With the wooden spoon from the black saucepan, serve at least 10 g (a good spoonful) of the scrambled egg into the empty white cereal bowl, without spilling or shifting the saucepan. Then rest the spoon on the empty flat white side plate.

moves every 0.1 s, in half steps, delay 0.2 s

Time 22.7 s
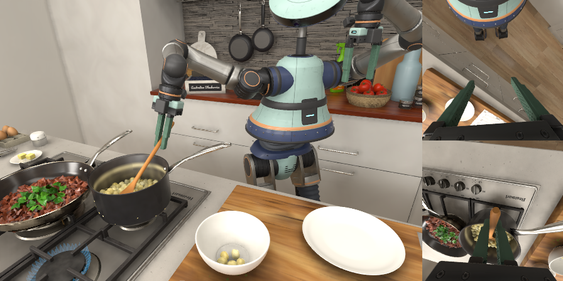C524 R458588422472594481588518456012e467526504 L609548449500600500596500529080e666521478

R503498508488500509500
R503500508488500509500
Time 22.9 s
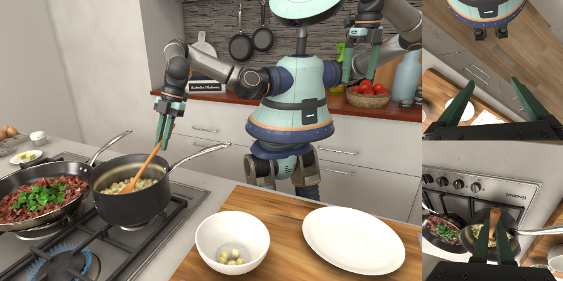C524 R458588423470592477588518455012e467526507 L609548449500600500596500529080e666521478

R505500507488500509500
R505500507488500507500
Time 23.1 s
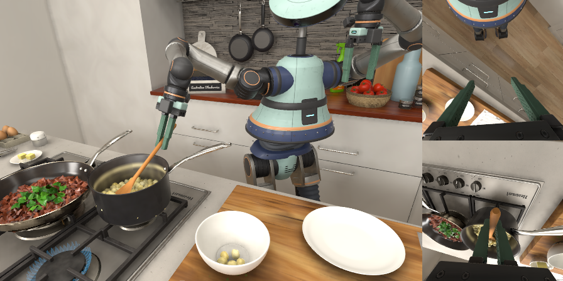C524 R459588423467590473587518455012e468525510 L609548449500600500596500529080e666521478

R505502507488500507500
R502502506490500508500
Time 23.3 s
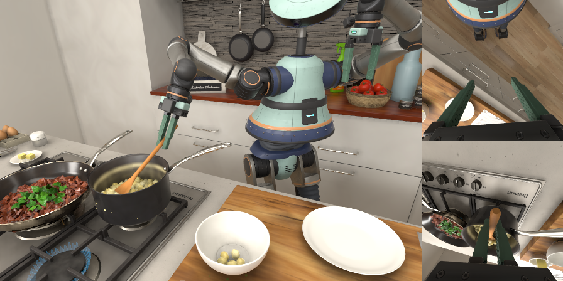C524 R459588424464588468587519454012e469524513 L609548449500600500596500529080e666521478

R502502506490500508500
R503502508488500507500
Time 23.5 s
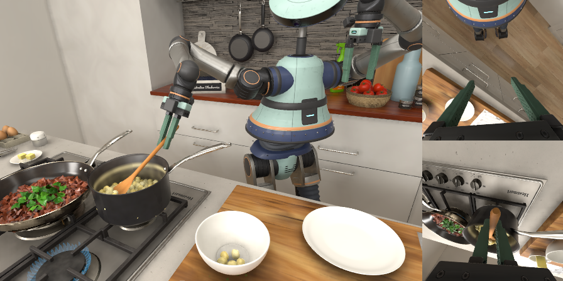C524 R460588425462586465586519453012e469524515 L609548449500600500596500529080e666521478

R504502511486500507500
R506502517486498509500e504506535
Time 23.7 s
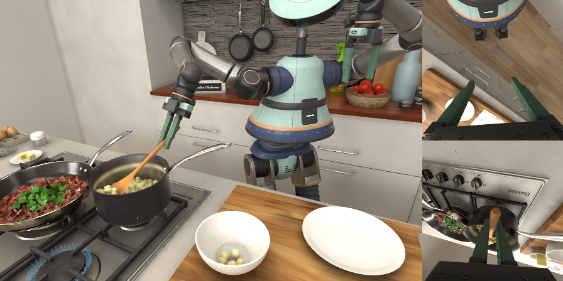C524 R460589426460583462586519452012e470524517 L609548449500600500596500529080e666521478

R508504523486496509500e501522542
R505502526486496507500e503528548
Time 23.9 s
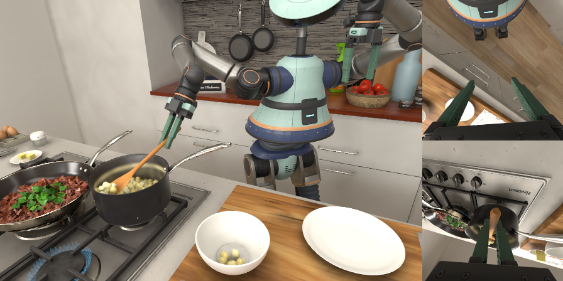C524 R461589427457579457585520452012e471524521 L609548449500600500596500529080e666521478

R504500524486496507500e506526551
R499494520486494509500e510524550
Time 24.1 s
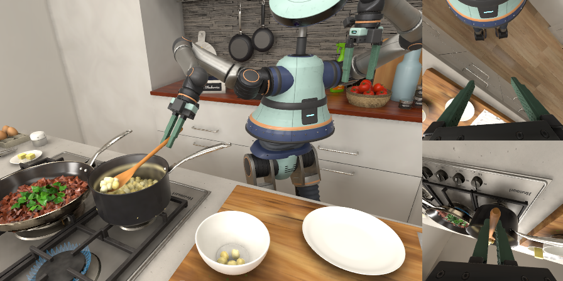C524 R462589430456576452586520452012e471527526 L609548449500600500596500529080e666521478

R495490517486492509500e511526553
R493486515488492507500e514528550
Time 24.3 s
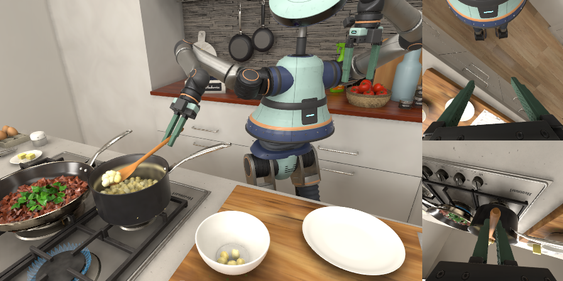C524 R462589432454571447586520453012e472530532 L609548449500600500596500529080e666521478

R491486512489492506500e511532547
R492490507491494503500e506538534
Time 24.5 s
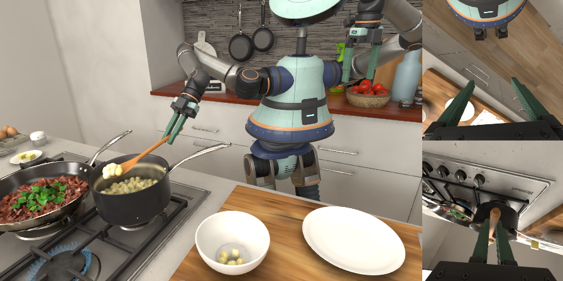C524 R461587434454567442587520455012e474533537 L609548449500600500596500529080e666521478

R495494504494496502500e498542524
R497496503e497530510
